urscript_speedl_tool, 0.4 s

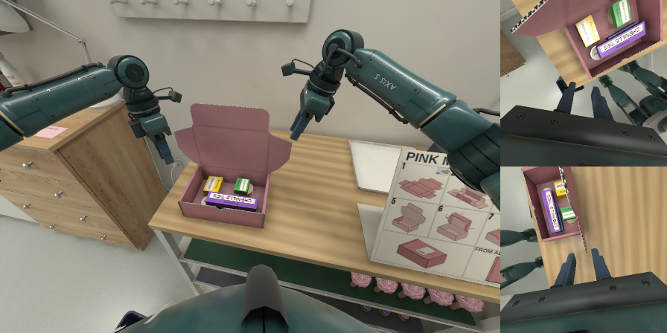R 122 296 458, -29 95 6, 16 -1 99, 30. L -224 341 405, 12 99 -12, 63 -17 -76, 31. Base. Head 3 43. Camera 1404, 0 68 73, 100 0 0

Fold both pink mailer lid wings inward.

speedl(in_tool([0.000, 0.000, 0.000, 0.00, 0.00, 0.00]), a=5) # right
rq_move(185) # right
speedl(in_tool([0.074, -0.102, -0.105, 0.02, 0.32, 1.27]), a=5) # left
rq_move(184) # left
set_base([0.000, 0.000, 0.000])
set_head([0.00, 0.00])
